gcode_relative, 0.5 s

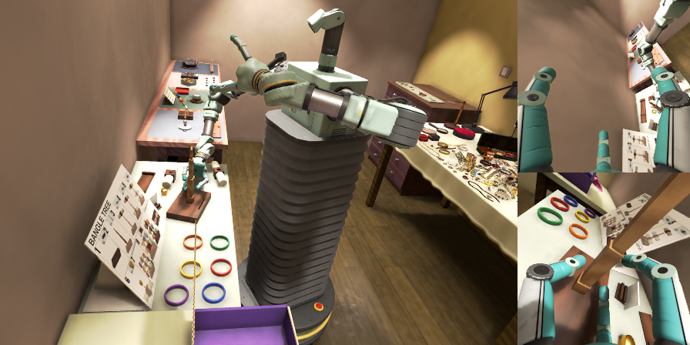R 479 -183 109, 56 79 -26, 82 -56 10, 60, tips 0 -38 146, 33 19 146, -32 19 147. L 446 120 668, 1 -100 -7, -92 2 -40, 142, tips 0 82 147, 71 -41 147, -71 -41 147. Base. Camera 852 984 890, -45 -74 -49, -88 46 11

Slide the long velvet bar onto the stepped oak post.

T1 G91 G1 X-27.7 Y-39.8 Z10.7 A2.0 B5.0 C-3.8 S61.4
T1 M100 (thumb) 0.0 -1.9 0.2
T1 M100 (index) 1.3 0.3 0.1
T1 M100 (middle) -3.0 0.8 0.1
T2 G91 G1 X0.0 Y-0.3 Z0.0
